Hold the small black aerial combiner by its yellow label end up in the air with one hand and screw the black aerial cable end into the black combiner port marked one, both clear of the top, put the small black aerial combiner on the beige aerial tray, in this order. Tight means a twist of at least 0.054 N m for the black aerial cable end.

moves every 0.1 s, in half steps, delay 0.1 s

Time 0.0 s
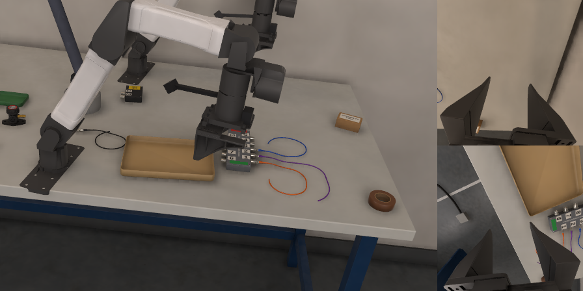C531 R505643486501600500519500598075 L534643632500600500519500598075

hold
L493500492500504500500
L484498476500510500500
L470498457501516502500
L454496439501524502500
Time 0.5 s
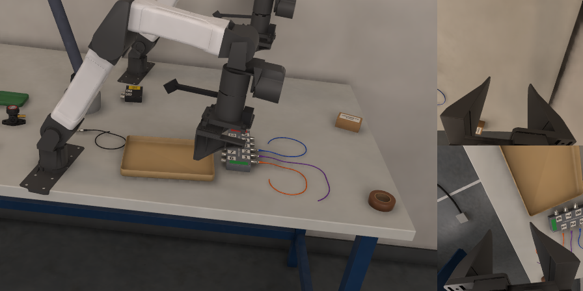C531 R505643486501600500519500598075 L531643628500600500524500597075

L437496427501532502500
L425494421501538502500
L415496424503540501500
L408498428503542501500
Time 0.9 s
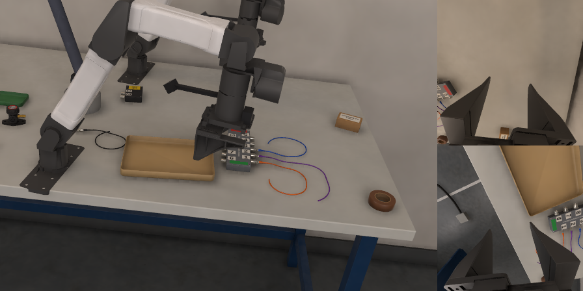C531 R505643486501600500519500598075 L517642614498600500546500589075

L401500439503542501500
L396502449503544501500
L391504459503546501500
L387504468503546501500
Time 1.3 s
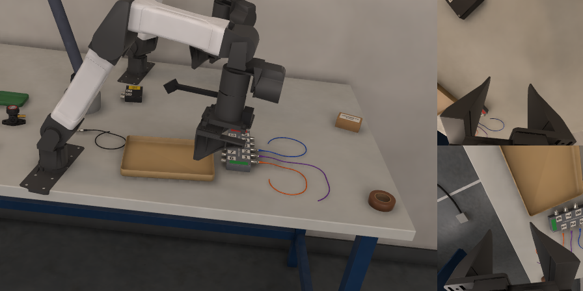C531 R505643486501600500519500598075 L498642603497600502569500573075

L385508480503548501500
L386512490503550501500
L389516501504550501500
L395520512504548501500
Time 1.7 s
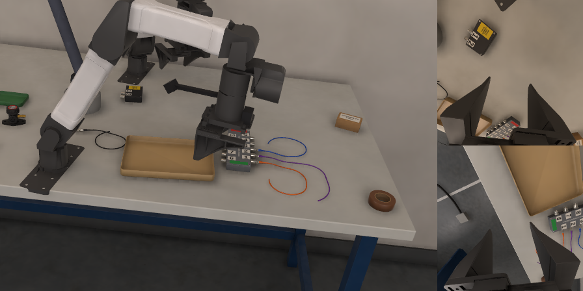C531 R505643486501600500519500598075 L476644600497600505588500548075

L406524521503546501500
L420528525502542499500
L434536525502536499500
L447548525502530499500
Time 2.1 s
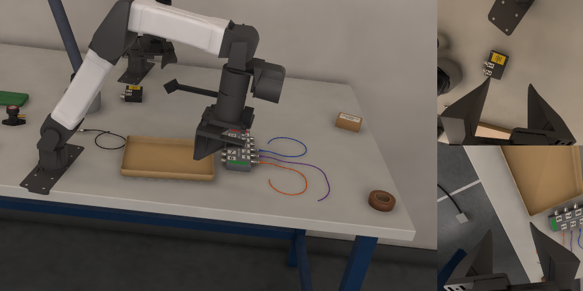C531 R505643486501600500519500598075 L460649604498600507597500522075

L459552523502524499500
L469548520502520499500
L481534514
L492518507500506500500
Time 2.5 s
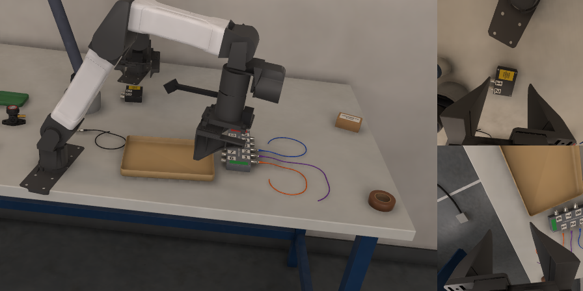C531 R505643486501600500519500598075 L454658608499600508600500510075

L499506503
hold
hold
L497518497499498498500
L492534494497496499495
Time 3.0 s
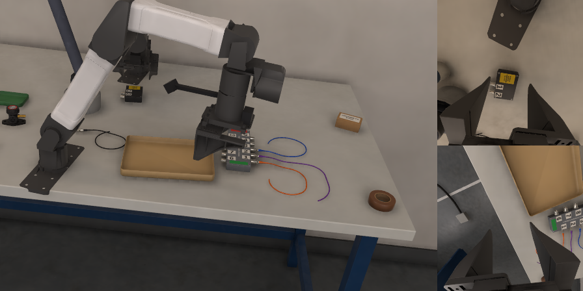C531 R505643486501600500519500598075 L454659608499600508600500509075

L492542496
L497542497497498499497
L500538500
L501532502
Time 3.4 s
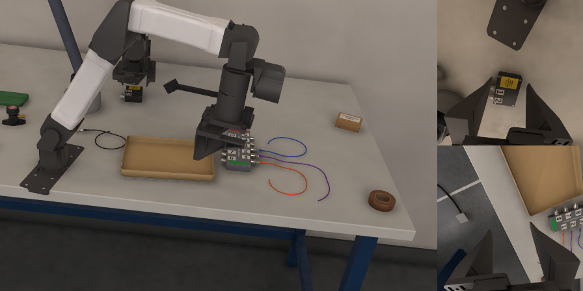C531 R505643486501600500519500598075 L453667608500600507599500511068

L501520502
hold
hold
hold
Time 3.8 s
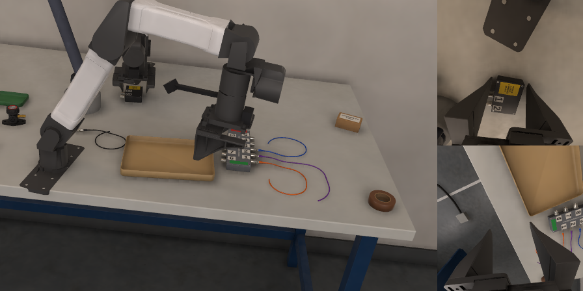C531 R505643486501600500519500598075 L453670608500600507599500511068

hold
L500502500
L499504498500500500491
hold
L499502498
L499502498499500498500
L499500498499500498460
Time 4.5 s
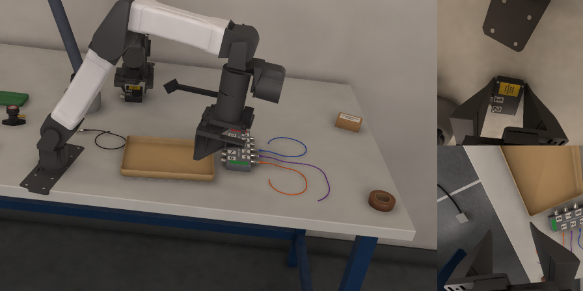C531 R505643486501600500519500598075 L452670608500600507599500511059

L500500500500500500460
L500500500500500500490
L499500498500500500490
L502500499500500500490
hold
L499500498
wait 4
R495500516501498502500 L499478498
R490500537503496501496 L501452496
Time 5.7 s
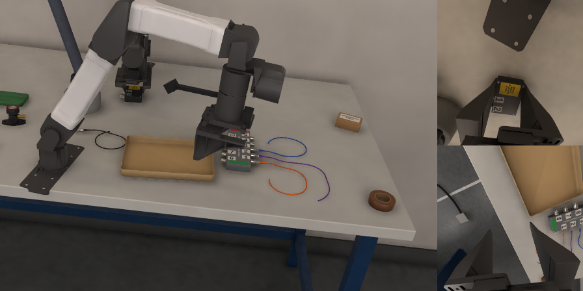C531 R505643486501600500519500598075 L452670608500600507599499510049

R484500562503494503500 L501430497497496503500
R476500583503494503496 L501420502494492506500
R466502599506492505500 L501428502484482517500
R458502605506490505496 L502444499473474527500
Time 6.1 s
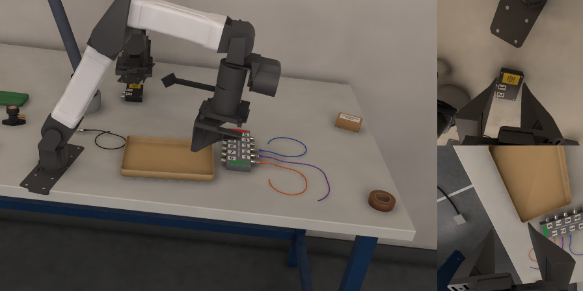C531 R502643499499600502515498599068 L453657607497600503599502514051

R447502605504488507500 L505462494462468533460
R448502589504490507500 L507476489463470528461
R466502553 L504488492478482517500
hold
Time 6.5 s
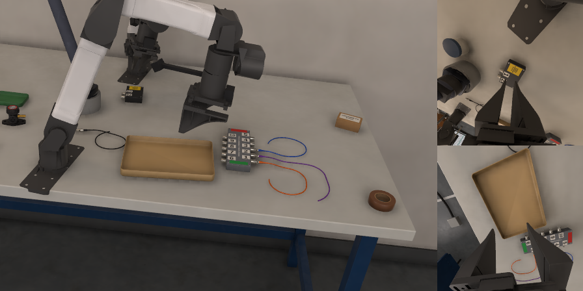C531 R493643517494600505509495599064 L454651605480596480592525529000

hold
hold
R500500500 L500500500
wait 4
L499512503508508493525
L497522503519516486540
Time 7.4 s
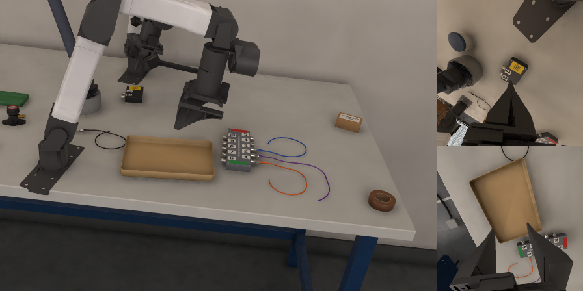C531 R492643518493600506509495600064 L454651605480595478592526530000

L495532506529526478540
L495536506531532473540
L497532505528530475533
L499524503521524479500
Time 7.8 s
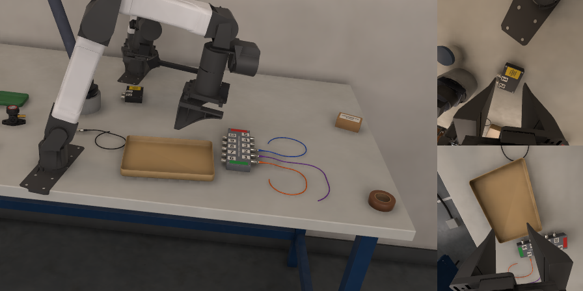C531 R492643518493600506509495600064 L453657606491600498598509516074

L500512500512514486500
hold
hold
hold
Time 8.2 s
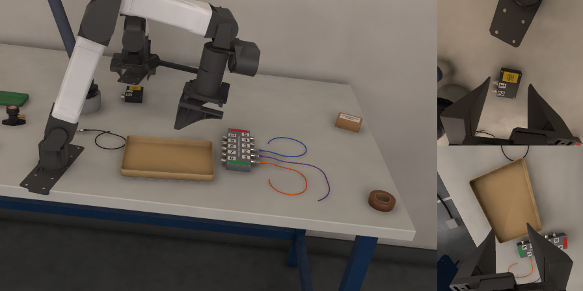C531 R492643518493600506509495600064 L453659607500600506600500508075

hold
L504520501500498500500
L507536502501498497495
L505544503501498497500
L503540501499498498495
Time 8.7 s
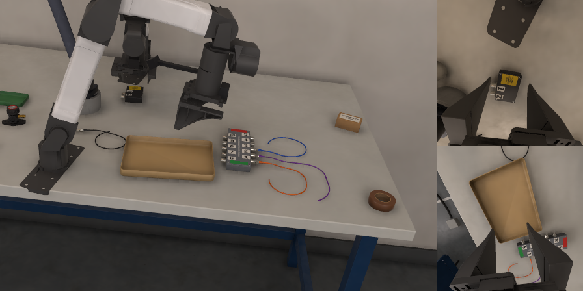C531 R492643518493600506509495600064 L453664607500600507600499509070

L501538502
L501532502500500500500
L503520501
hold
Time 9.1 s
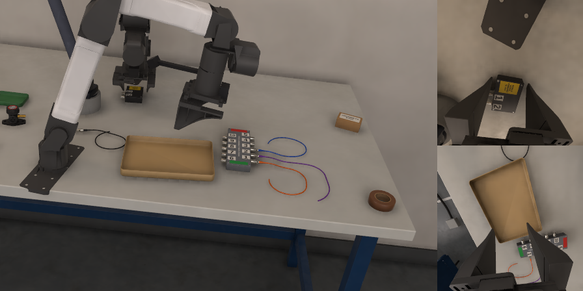C531 R492643518493600506509495600064 L453670607500600506600499510068

hold
L501502502
hold
hold
hold
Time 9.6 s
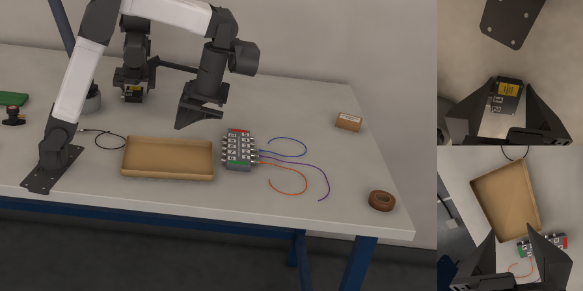C531 R492643518493600506509495600064 L453670607500600507600499509068

L499500498
L497502497500500500491
L497502497
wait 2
L499500498500500500460
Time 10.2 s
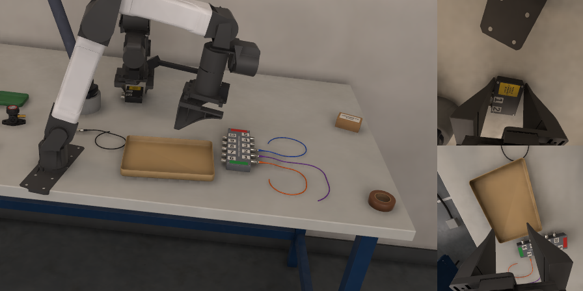C531 R492643518493600506509495600064 L453670607500600507600499509059

L499500498500500500460
L499500498499500498490
L499500498499500498490
L499500498500500500490
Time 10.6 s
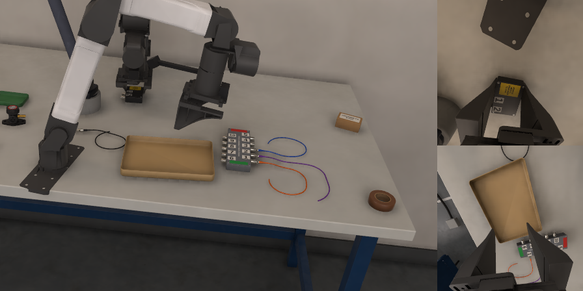C531 R492643518493600506509495600064 L453670607501600507600498509050

hold
hold
L499502498498500501500
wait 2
R490500516501498502500 L499478498
R475502533501496502496 L500452494
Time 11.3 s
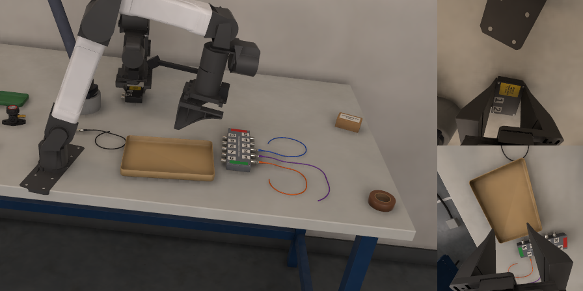C531 R491643518493600506508495600064 L453669607501600507600498509050

R455504552501494504500 L498428494497498503500
R439504565502492506496 L499420498494492508500
R422504571502490508500 L501428502483482518500
R413506569500490508496 L501444502473472527500
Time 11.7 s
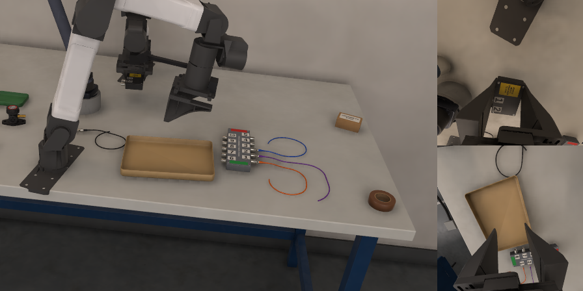C531 R481644530489599506503494600056 L453656606496600501599504515050

R405508563499488509500 L503462497464466532500
R400508556499488509496 L507474489458464534500
R393512546499488511500 L513480475456464533500
R390516537497488511495 L517480459455462531500
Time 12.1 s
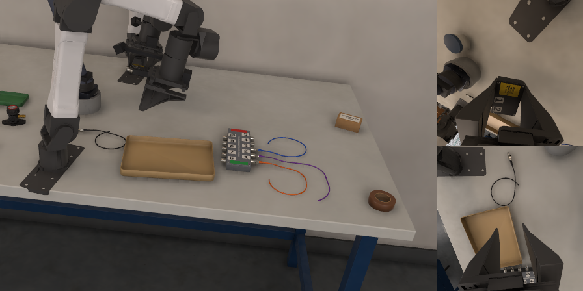C531 R462645541482598505496495600048 L455650604478594474590530532050

R391520526495488510500 L526478442456460528500
R392522517494488508500 L537476432457460530500
R406524506496490508500 L550474426458460532500
R418530500495490506500 L562472422459460536500
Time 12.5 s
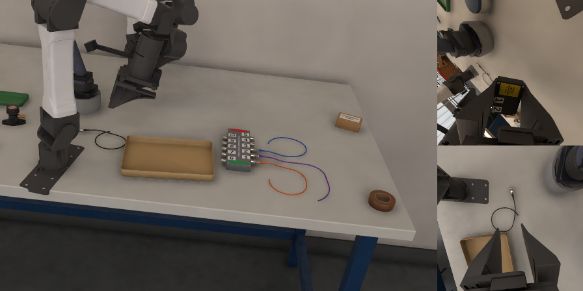C531 R442649545476597500489497599043 L461646593472578443571556542050

R436540495495492506500 L575472420459462538500
R448550493495494504500 L586474425462464539500
R462552493497496503500 L591476436464468540500
R473544494 L588478454468474537500
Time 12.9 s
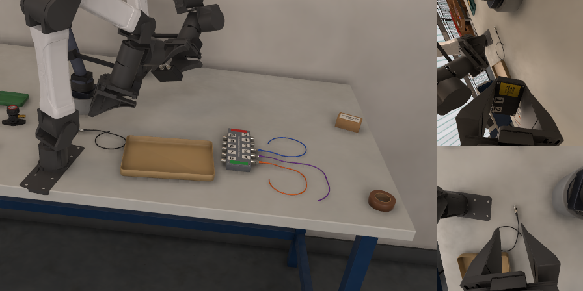C531 R432658544473596496485500599043 L477642579473554421544580540050

R484528497498498501500 L573482471472482532500
R493512498 L554486485478488524500
L529490493
L512492498494498506500
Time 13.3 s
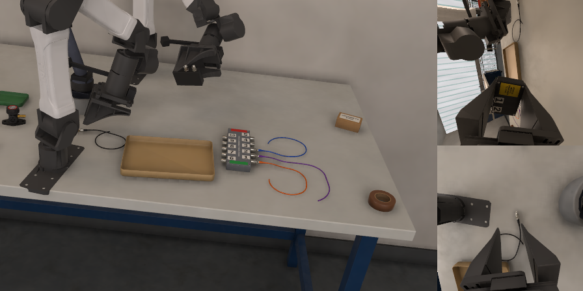C531 R430661544473596495484500599043 L488640575474539412527591532050

L502494499
hold
hold
R494514508506498498491
R486526517510496497484
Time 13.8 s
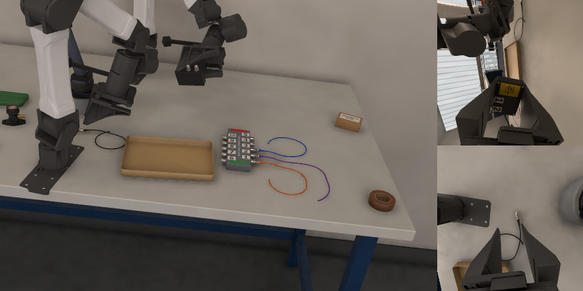C531 R430662544474596496484499599035 L488640575474539412526591532050

R485532519512496498500
R486532517508496500500
R488530510
R491526505
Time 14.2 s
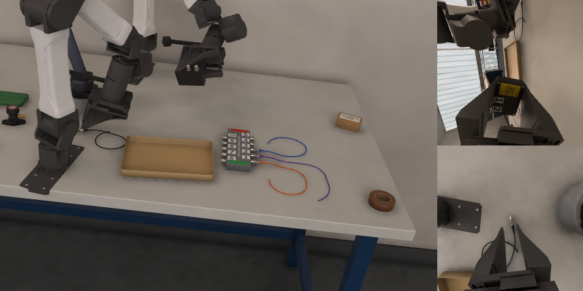C531 R427668547475597501481494598027 L488640575474539412526591532050

R494518500
R498508501502500499497
hold
R498500501
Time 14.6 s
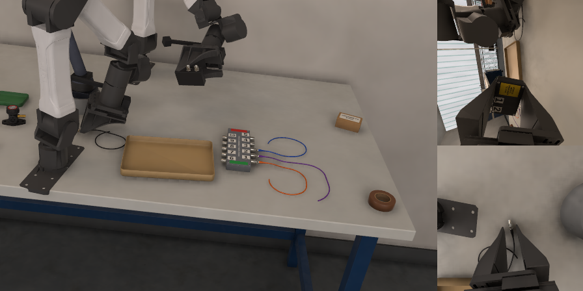C531 R427670547475597501481494598024 L488640575474539412526591532050

hold
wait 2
R499502503501500502497
R499506503
R499506503501500502495
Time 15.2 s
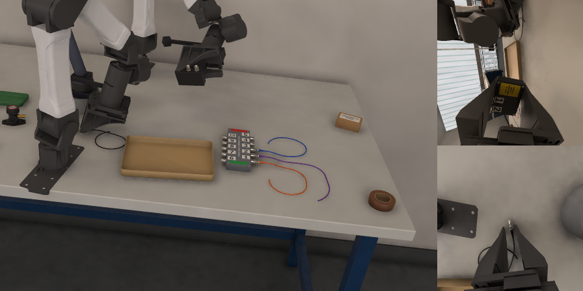C531 R426670547474597501481494598021 L488640575474539412526591532050

R499506503
R499504503500500500484
hold
R501504502
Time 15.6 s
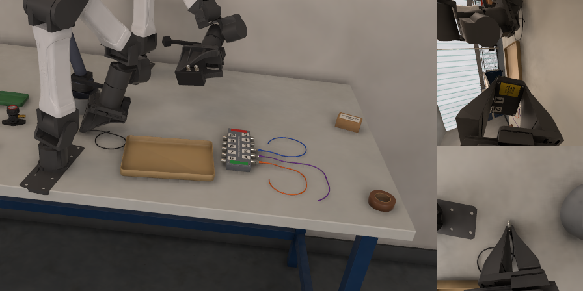C531 R426671547474596501481494598008 L488640575474539412526591532050

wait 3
R504480505
R505454509
R506428513506500498500
R512422517515500500500
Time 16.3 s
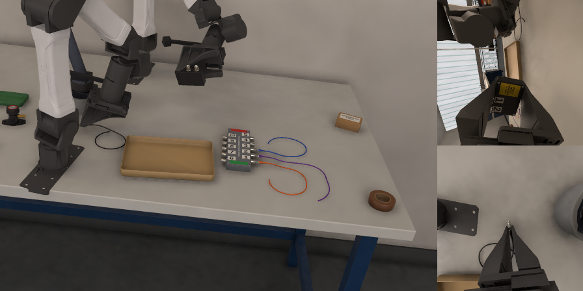C531 R427664549474597502481493598008 L488640575474539412526591532050

R523432539533496498500
R538448561551492497500
R550462574562488491500
R559468574567486487500
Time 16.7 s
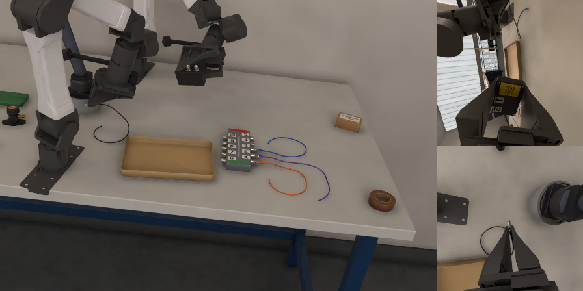C531 R434653558477593529476466591008 L488640575474539412526591532050

R563468568565484482500
R565466561564482476500
R567462554560482471500
R569460547559482467500
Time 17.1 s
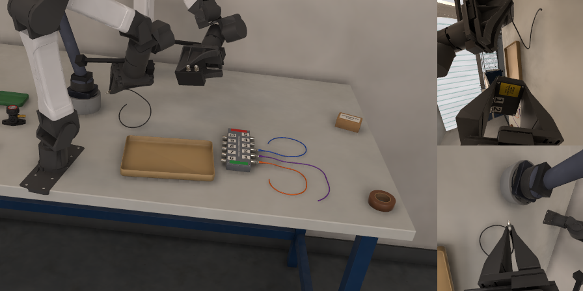C531 R446647570485577562460438568008 L488640575474539412526591532050

R569456539556482464500
R570454530555482460500
R568450523551482455500
R566448517548482452500
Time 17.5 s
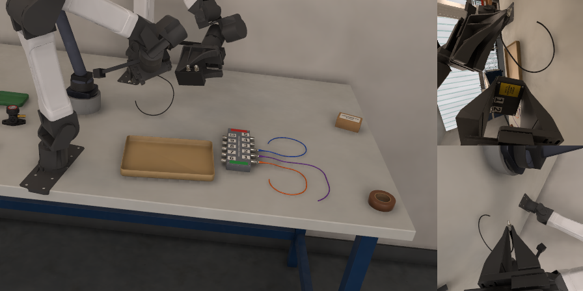C531 R460639576494554584437433539008 L488640575474539412526591532050

R564446511545484448500
R560446504542484445500
R556444497539484444500
R552444492536484441500
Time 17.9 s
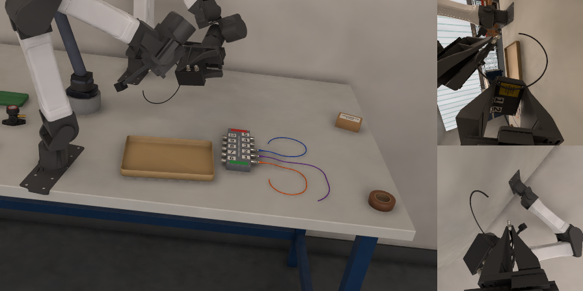C531 R471629577500530595413452515008 L488640575474539412526591532050

R548446487533486439500
R545448482531488438500
R540450479526488437500
R535452477523488434500
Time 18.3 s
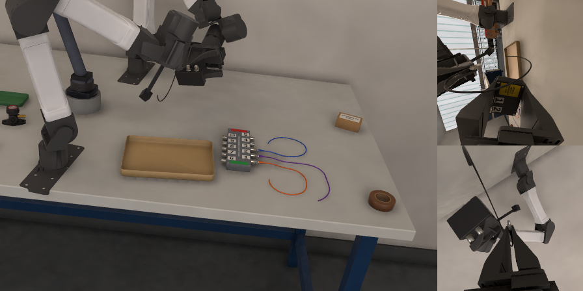C531 R480620574500511599401489501008 L488640575474539412526591532050

R530456474521490435500
R527462473520490435500
R523480480516492445500
R520498490512494457500
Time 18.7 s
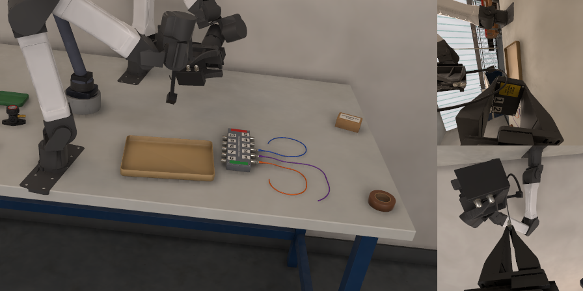C531 R485613570496500600404529496008 L488640575474539412526591532050

R517518501507498475500
R511526507
R506522506
hold
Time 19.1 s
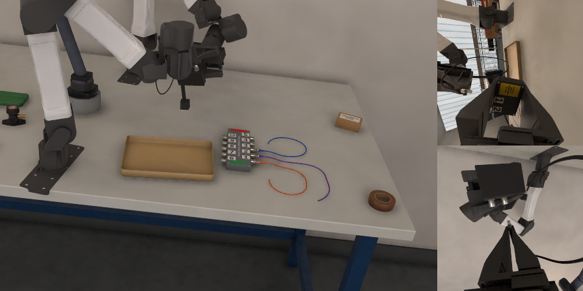C531 R488617570495498600408539496008 L488640575474539412526591532050

hold
hold
hold
hold
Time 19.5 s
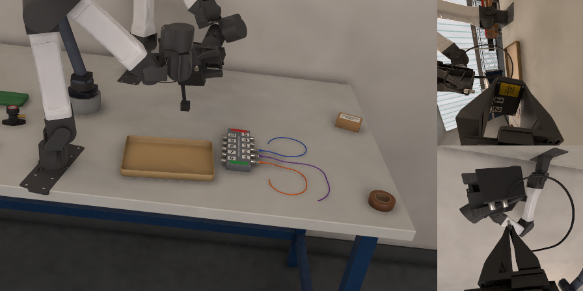C531 R488618570495497600408539496008 L488640575474539412526591532050

hold
hold
hold
hold
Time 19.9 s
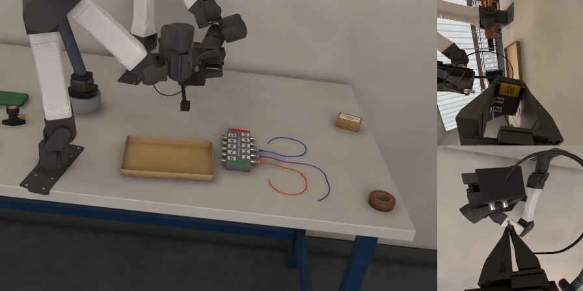C531 R488618570495497600408539496008 L488640575474539412526591532050

R503506503497500499500
R506510506496502499500
R507514508494502500500
R507516508494504500500
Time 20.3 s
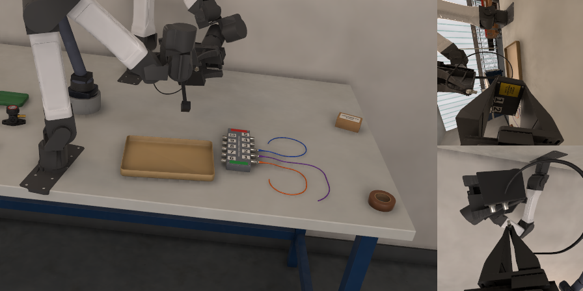C531 R488619571495500600408539496008 L488640575474539412526591532050

R507516508
R506516506497502499500
hold
hold
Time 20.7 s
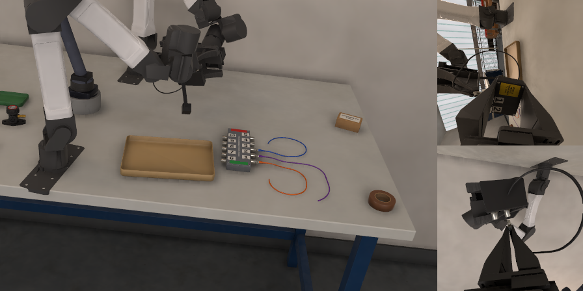C531 R489622572497502600408540496008 L488640575474539412526591532050

R500502500
hold
hold
hold
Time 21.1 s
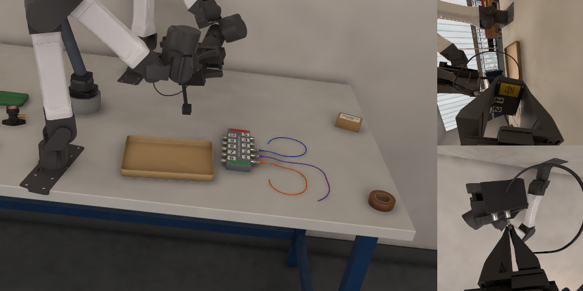C531 R489622572496502600408540496008 L488640575474539412526591532050

hold
hold
R502506499503498501500
R502508499
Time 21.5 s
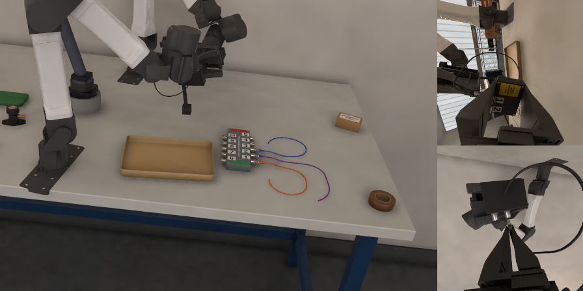C531 R489622572496501600408539496008 L488640575474539412526591532050

R501508504503498501500
R501508504
R503510503
R503510503
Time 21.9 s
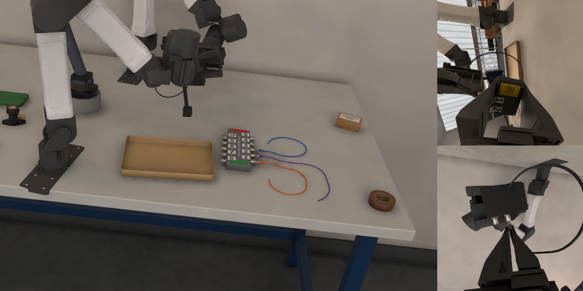C531 R490624573495500600408539496008 L488640575474539412526591532050

R504510505503504501500
R504508505503508503500
R503506503507518508500
R501502502510528512500
